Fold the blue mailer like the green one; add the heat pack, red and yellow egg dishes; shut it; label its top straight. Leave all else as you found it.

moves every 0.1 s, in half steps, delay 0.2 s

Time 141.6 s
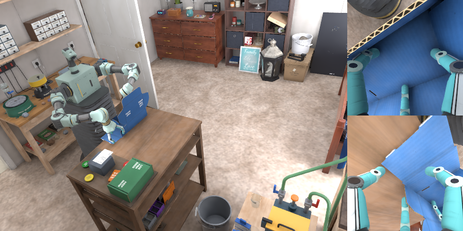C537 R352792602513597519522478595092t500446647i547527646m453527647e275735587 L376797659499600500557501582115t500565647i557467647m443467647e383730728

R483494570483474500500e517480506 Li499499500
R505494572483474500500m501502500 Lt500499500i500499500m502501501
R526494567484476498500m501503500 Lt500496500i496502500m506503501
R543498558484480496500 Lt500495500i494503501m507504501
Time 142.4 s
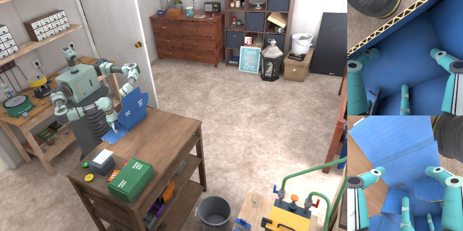C537 R355791623513599502495499600092t500446647i547527646m454528647e282730591 L376797659500600500557500582114t500565647i557467647m444468647e383729728

Li498502501m501501501
R508498503498500499500m498500499 Lt500499501
R499498502 Li498501501m500500501
hold
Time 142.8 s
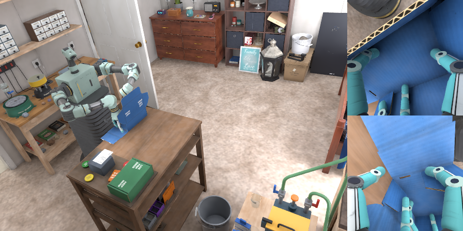C537 R362791624513599498490504599092t500446647i547527646m454528647e291728596 L376798659500600500557500582114t500565646i557467646m445468646e383729728

Rm498500500
hold
Rm498499500 Li499501501
hold
Rm499499500
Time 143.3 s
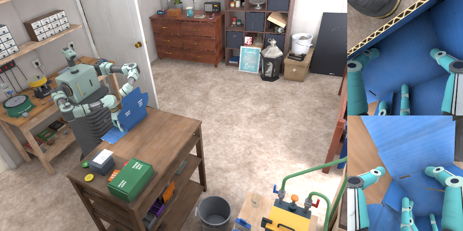C537 R362791624513599497490504599093t500446647i547527646m453528646e291729596 L376797659500600500557500582114t500565647i557467646m445468647e383729728

Rm499499501 Lm499500500
hold
R485498499502502501500
R457498495506508500500m500498500 Li499501500
R432500481513514500500m501498500
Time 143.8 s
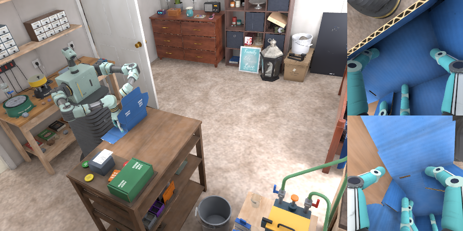C537 R361791624513599498491504599093t500446647i547527646m452528647e290729595 L376797659500600500557500582114t500565647i557467646m445468647e383729728

R421500460518518502500m501499500 Lt500500499
R431500445520518503500
R451500442516516504500m501501500
R474500454509510503500
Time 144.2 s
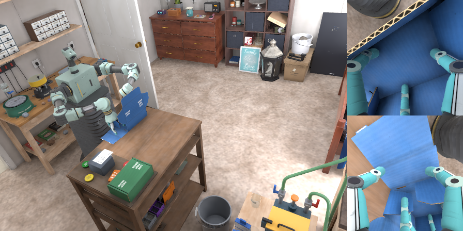C537 R350791619513599505500495600092t500446647i547527646m452526647e280730590 L376798659500600500557500583114t500565646i557467646m445468647e383729728

R489498477
hold
hold
hold
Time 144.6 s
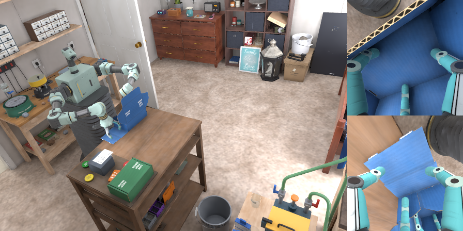C537 R345792611512599510506489599092t500446647i547527646m453527647e271732586 L376798658500600499556501583114t500565646i557467646m445468647e383730729

hold
R474482512507506494500
R444466524513512488500
R415452533522518480500
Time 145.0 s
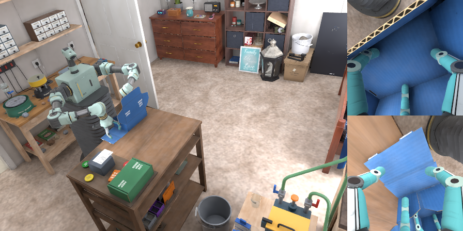C537 R344791612512599511506488599092t500446647i547527646m453527647e269732585 L376798658500600499556501583114t500565646i557467646m445468647e383730728

R403454537529520474500
R411476529533520467500
R425504519535522462500
R438526511539522459500
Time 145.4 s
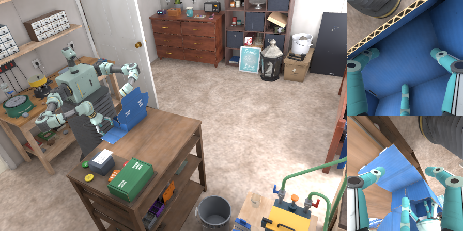C537 R328783618530592524515470594092t500446647i547527646m453527647e244736581 L375798658500600499557501582114t500565646i557467646m445468647e383730728

R444536507541522458500
R447540506542520456500
R449538505541518458500
R461532503535514464500
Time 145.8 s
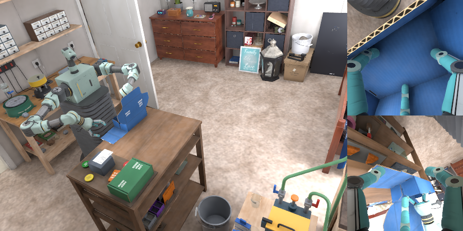C537 R317789620557572540516443581092t500446647i547527646m453527647e214742586 L375798658500600499557501582114t500565646i557467646m445468647e383730729

R472524500527510474500
R480518501521508478500
R480516503520508482500
R478518502520508482500
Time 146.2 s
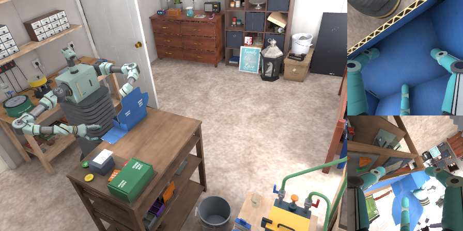C537 R311794621572552546509427568092t500446647i547527646m453527647e203741590 L375798658500600499557501582114t500565646i557467646m445468647e383730729

R478520502521506482500
R478522502522504480500
R480520503522504480500
R487530501520506480500
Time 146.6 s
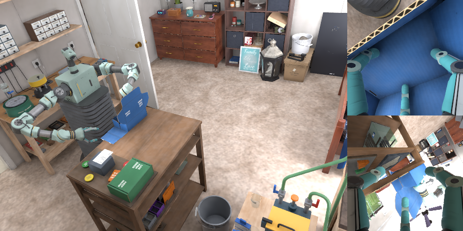C537 R306798621580535549502417556092t500446647i547527646m453527647e199741592 L375798658500600499557501582114t500565646i557467646m445468647e383730729

R497550501520506482500
R513570500514504486500
R527584501507502492500
R540574496
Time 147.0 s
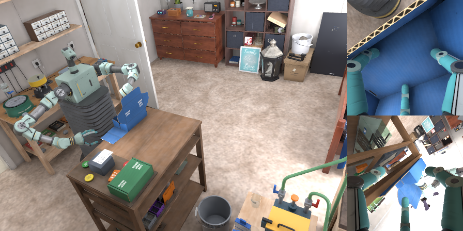C537 R305807621584519550494411545092t500446647i547527646m453527647e203749591 L375798658500600499557501582114t500565646i557467646m445468647e383730729

R546552485
R545520476
R539494476497498501500
R528470481497496503500
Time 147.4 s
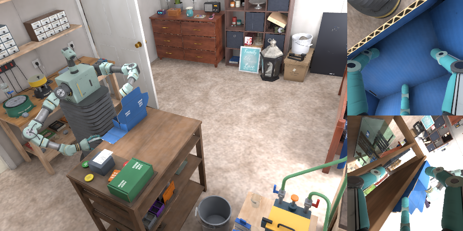C537 R313818618585517550492410544092t500446647i547527646m453527647e211760590 L375798658500600499557501582114t500565646i557467646m445468647e383730729

R513448488495496502500
R504434495493494506500
R503428499490490509500
R508426501488484515500
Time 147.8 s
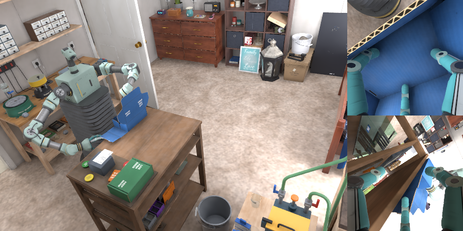C537 R317810615583520552493411546092t500446647i547527646m453527647e212756589 L375798658500600499557501582114t500565646i557467646m445468647e383730729

R512426502487478517500
R517426506487476523500m499501499
R523430508492478529500
R527432512498480535500m498501499
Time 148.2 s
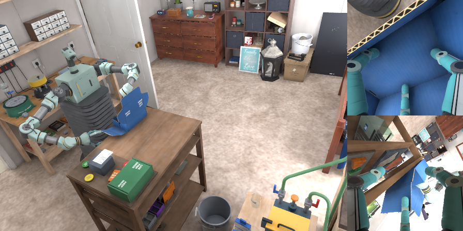C537 R318797615573533560496415552091t500446647i547527646m454526647e212747587 L375798658500600499557501582114t500565646i557467646m445468647e383730729

R531436514502482541500
R538440512503488544500
R545448510503492539500m498502500
R554454509502496535500
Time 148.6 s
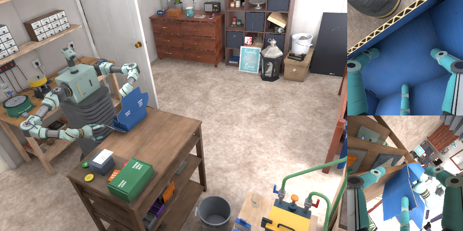C537 R323785617555549567511416553091t500446647i547527646m454526646e222741583 L376798658500600499557501582114t500565646i557467646m445468647e383730729

R559460509502500529500
R561464508501502526500m497503501
R563468508500504523500e584470497 Le498508495
R564472513499504519500e578470501
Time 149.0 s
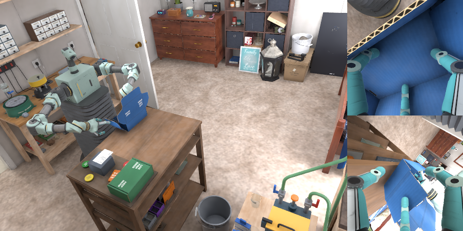C537 R332779618545557569526418552092t500446647i547527646m454526646e234738581 L376798658500600499557501583114t500565646i557467646m445468647e383730729

R563478519498506512500
R559484524497510508500
R553492524500516506500m500501500 L500518506
R539502523506530513500 L500520506
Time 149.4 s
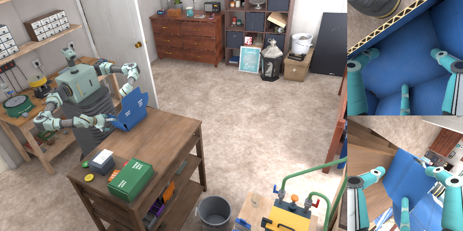C537 R345774621540563566538422551093t500446647i547527646m452528647e251732582 L376798658500600499556501583114t500565646i557467646m445468647e383729729

R521514523516546521500 L500522506
R509522522523554525500m501499500 L498524506
R503526520526552529500
R506528519524544528500e502492501
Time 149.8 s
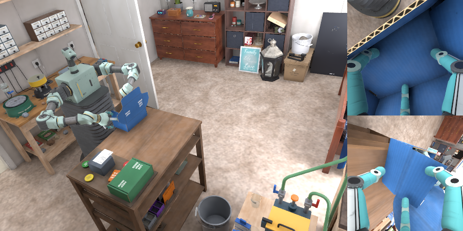C537 R351776625549563560557425532093t500446647i547526646m452528647e252732582 L376798658500600499556501583114t500565646i557467646m445468647e383729728

R510530519517534528500i499501501 L500524506
R511530517510526525500i499502501
R510528514501516526500
R510524508494508523500
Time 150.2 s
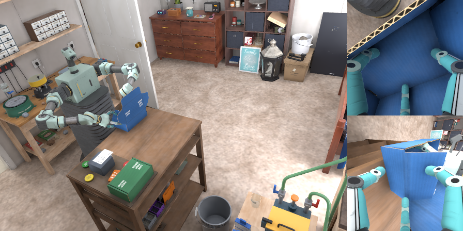C537 R352781628552564557573432509094t500446647i548527646m453528647e252730582 L375798658500600499557501582114t500566646i557468646m445469646e383729728

R509522503487502523500i497500500
R508520501482498521500i496500500
R507516498477494517500i495499500
R506512496474490514500i494498500
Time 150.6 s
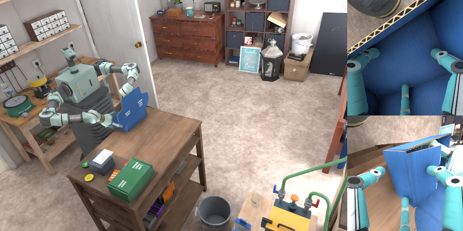C537 R353786629544573552583444508095t500446647i550529647m453528647e259727583 L375798658500600499556501583114t500566646i557468646m445469646e383729728

R504508495472486513500i494497500
R506506496472486513500i494497500
R506504496470486512500i494496500
R504504500470490512500i494496500
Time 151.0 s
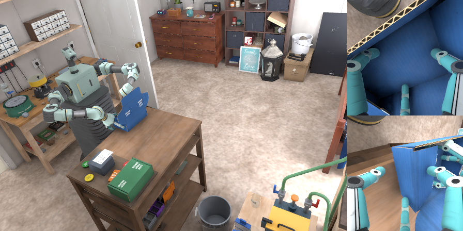C537 R353789627533586540587456524094t500446647i549529646m452527647e269719587 L375798658500600499556501583114t500566646i557468646m445469646e383729728

R501508503471498509500i493496500
R497510508475504506500
R497512509479506505500
R497512514483506506500i495497501e523504508
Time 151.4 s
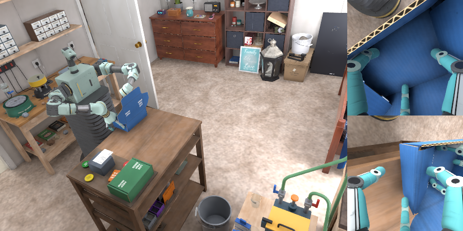C537 R353790627527593525588466534092t500446647i546528646m453527647e275711591 L375798658500600499556501583114t500566646i557468646m445469646e383729728

R497514520486502508500e516564491
R496512511487506506500i498496501e508616479
R494512504482512508500i500496501e514634486
R492514504478514513500i501496501m503501500e533612504
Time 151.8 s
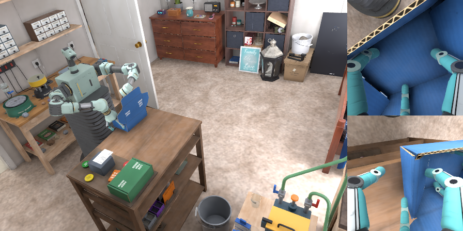C537 R353792629523596515590473534091t500446647i542528646m451526647e278720590 L375798658500600499556501583114t500566646i557468646m445468646e383729728

R493514508477512517500i502497501e545566517
R495512509479506518500m501500500e544522520
R496512505480500514500i501497500e539494521
R497510501483494511500i501497500e532486518
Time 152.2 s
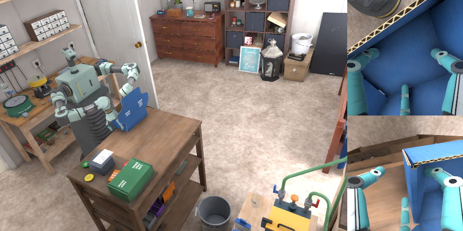C537 R352794629515599500594486530091t500446647i545527647m453527647e284734591 L376798658500600499556501583114t500566646i557468646m445468646e383729728

R499504497488490509500e519486511
R500500494493488506500i501498500
R500494487496480505500
R502492482496470505500i501498499
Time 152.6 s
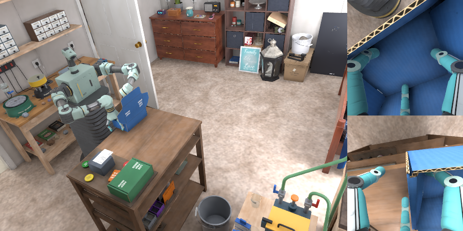C537 R351795628510599493593494536092t500446647i547526647m453527647e288731594 L376798658500600499556501583114t500565646i557468646m445468646e383729728

R501490479494464504500
R501488481495466502500i498497499
R500486483494472500500
R499486485494478498500i494490500
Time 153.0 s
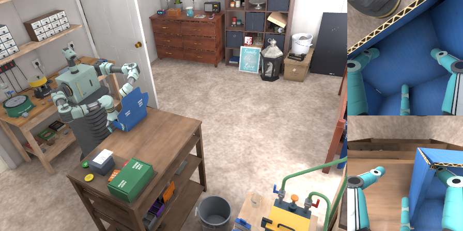C537 R352794625509599492585497552096t500446647i551532646m453527647e287729594 L376798658500600499556501583114t500565646i557467646m445468646e383729728

R499486487494482498500i491487501m499501500
R499486491495486496500i488485501
R498488493i486482501m499503500
Ri484480500m499504499
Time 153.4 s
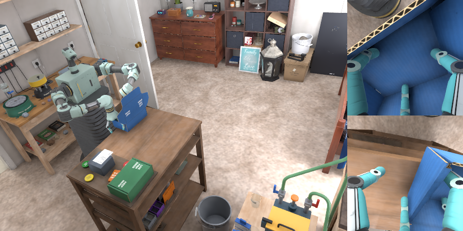C537 R352793623511599489578498563100t500446647i554539645m453525647e286727593 L376798658500600499556501583114t500565646i557467646m445468646e383729728

Ri484478500
Ri483478499m500504499
Ri483477499m500505500
Ri484477498
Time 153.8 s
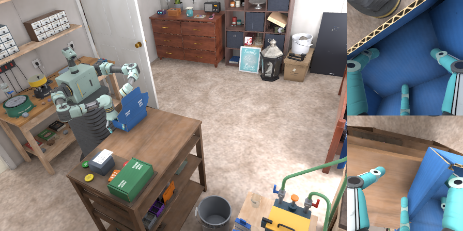C537 R352792623512599489577498564097t500446647i551535646m453525646e285727593 L376798658500600499556501583114t500565646i557467646m445468646e383729728

Ri484478497m500504500
Ri486481497
Ri486481497
R501490498494498493500
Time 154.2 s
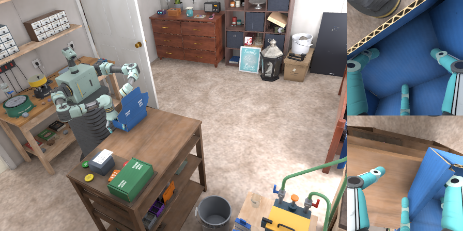C537 R352792623512599489577498564093t500446647i548527646m453527647e285726593 L376798658500600499556501583114t500565646i557467646m445468646e383729728

R500484500486500486500
R499476502477500477500i485482497
R501472503469500469500
R503468503467496467500i484484497m501503500
R504468501469492469500
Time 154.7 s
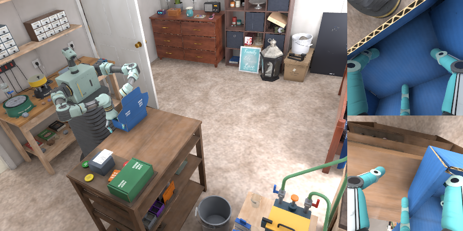C537 R352791623519597482578497563093t500446647i549525646m452527647e285725593 L376798658500600499556501583114t500565646i557467646m444468646e383729728

R505476498474486478500
R508482495480478484500i483486497
R512490491484476490500i482487498
R510496491488478491500
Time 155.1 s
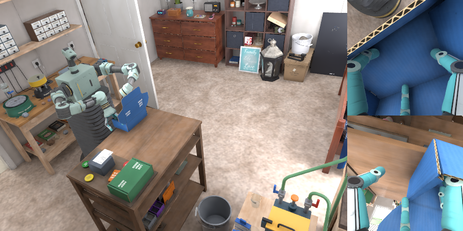C537 R353787623537586465574495567093t500446647i549524646m453527647e285722593 L376798658500600499556500583114t500565646i556467646m444468646e383729728

R505502491488486491500i481488498m500499500
R501506492488494491500i481488498
R499510491488498491500
R499512491i485487498m500499500
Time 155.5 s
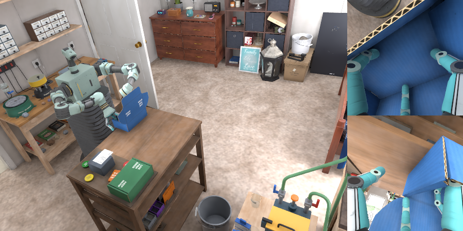C537 R355786623547581464565497576093t500446647i547525646m454529647e283722592 L376798658500600500556500583114t500565646i556466646m444469646e383729728

R501516492498500499500m500499500
R502518490503502503500i490486499
R501520492506504507500i493486500e504508501
R500518496507508509500i495487500
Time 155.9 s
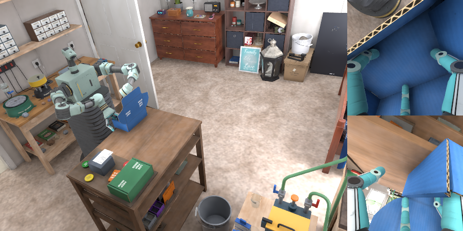C537 R355787623550578462564497577089t500446647i540527645m453528647e284723592 L376798658500600500556500583114t500565646i556466646m444469646e382729728

R501516498510512512500i497488500
R499512502515516518500i499489500m505498501
R497504501520514527500i501491501m507497502
R498494499529508538500i503493500m509496502
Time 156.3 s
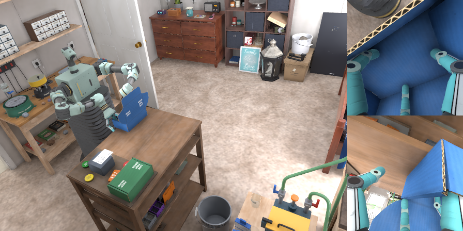C537 R355788624547581464566495575090t500446647i538524646m448529645e284724592 L376798658500600500556500583114t500565646i556466646m443469646e382729727

R499486497537502545500i504496500m511495503
R499482497542498549500i504498500m513494503
R497482497540496549500i504499500m514493503
R496484499537496550500i504500499m515492502
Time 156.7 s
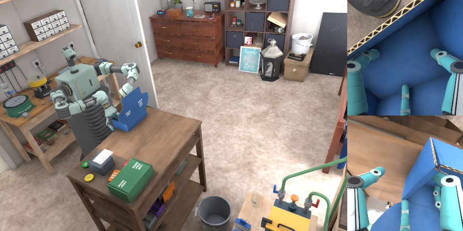C537 R355785625528594478571495571093t500446647i542519647m446531645e285721593 L376798658500600500556500583114t500565646i556466646m443469646e383729728

R496486499534492547500i504501499m516491502
R496490499528486540500i503501499m517490501
R492498497519482528500i501504500m519490501
R491508495508478518500i499505500m518491500
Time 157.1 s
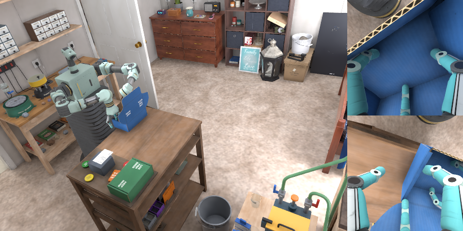C537 R355780624504600500568498573095t500446647i547521647m447530647e289718596 L376798658500600500556500583114t500565646i556466646m444469646e383729728

R491516497501480509500i499505500
R492524499497490503500
R490528503496498499500
R490530503496502499500m507497501
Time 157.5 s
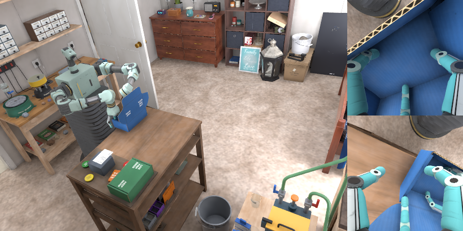C537 R354778623497600504559499581089t500446647i547525647m456525647e290717597 L376798658500600499556501583114t500565646i556467646m444469646e383729728

R490530503497502501500m506498501
Rm505498501
R494524504491500512500m504499501 L500522506
R498514506480498518500m503499501 L500516506
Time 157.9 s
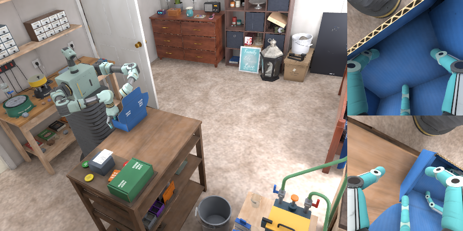C537 R354779623503600502559497581088t500446647i546527645m458524646e287718595 L376798658500600499556500583114t500565646i556466646m444469646e383729728

R499508508475498523500i501500502m502499501 L500512506
R500502506475498523500i502500502 L500508506
R498502506480498518500m500500502
Rm499501502
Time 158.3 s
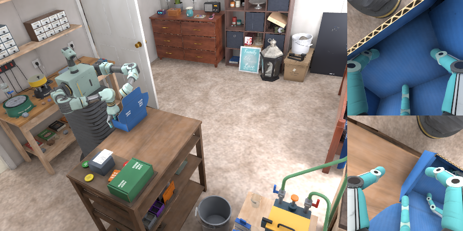C537 R354778623495600492558510581088t500446647i546527646m458524646e294713601 L376798658500600500556500583114t500565646i556466646m444469646e383729728

Ri502499501m498502501
Rm497502501 L498508506
hold
Rm496502500 B501500500
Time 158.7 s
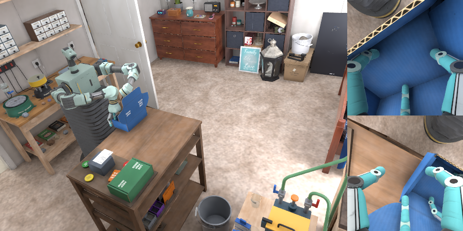C537 R354778624490598485557518581090t500446647i547528647m457525647e296711603 L376798658500600500556500583113t500564646i556466646m444468647e383729728

Rm495503500 B506497500
Ri502498500 B514492499
Rm494503500 B523487498
Ri500498499m494502500 Lt500500501 B532482497
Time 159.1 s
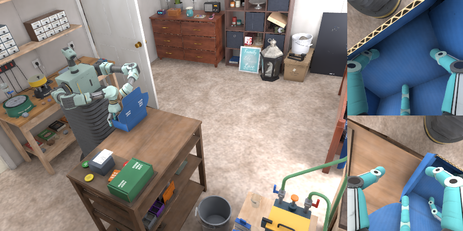C537 R354778623490598485556518581090t500446647i547528647m457526647e297711602 L376798658500600500556500583113t500564646i556466646m444469647e383729727

Ri498498499 B539478497
Rm494501500 B544475497
Ri497499500 B547473496
Ri497499500m493500501 B549472496
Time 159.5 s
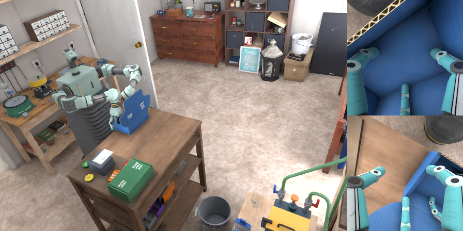C537 R360778610489598485556518581093t500446647i550527647m455528646e303711590 L382798645500600499557500582114t500565646i559468646m445469647e390729714

Rm492500501 B548473496
Ri496499500m492499501 B545475497
B540477497
Rm491499501 B534481497
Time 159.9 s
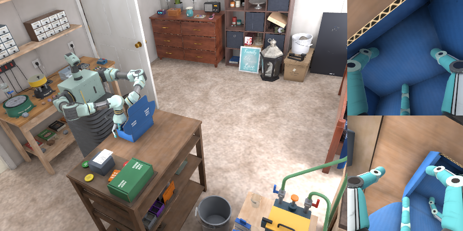C537 R370778588490598486557518580092t500446647i549527646m455528646e313711568 L393798623500600499558500582114t500566647i558468646m446469647e401729692

L499508502 B526485498
Rm490499501 B518490499
hold
Ri498500501m490499501
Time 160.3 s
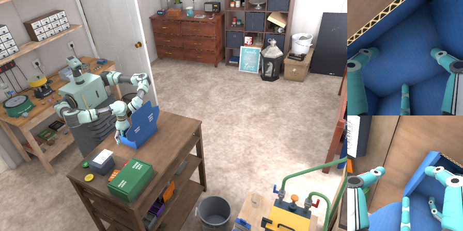C537 R378778571490598486558517580091t500446647i547526646m455528646e320711551 L401798605500600499559500581114t500566647i558468646m446469647e410729674

Ri498501501m490499501
hold
Ri501502501
Rm495500500
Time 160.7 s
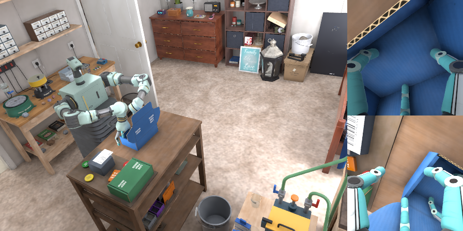C537 R378778570490598485558518579092t500446647i544526647m450527647e320711551 L401797604501600499559500581114t500565647i556466646m444468647e410729674

Ri502502500m496500500
Ri503502500
Rm498500500
R498510499i503503500m498500500
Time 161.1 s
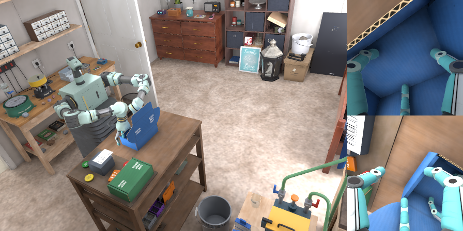C537 R378778570489598486558518580093t500446647i545526647m450527647e320711551 L401798604500600500559500581114t500565647i556466646m444468647e410729674

Rm499500500
Ri503503500m499500500
R496494499500500500500m500500501 L497494501500500500500
R489480494i503503500 L493480502
R472468483m501500501 L491454501500498500500
R442466468i500499500m503500500 L490414503t500501500
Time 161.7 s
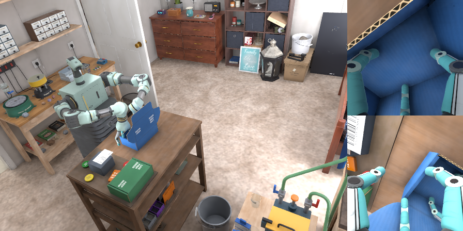C537 R378777570490598486558518580095t500446647i547528647m450527647e320711551 L401797604500600500558500581114t500565647i556467646m444468647e410729674

R417476453500496500500i499499500 L497390514497498501500
R412488438501486498500 L512396536493500506500
R430496430502470494500i499499500 L531424567486500510500
R465496427502448490500 L549458603479500516500
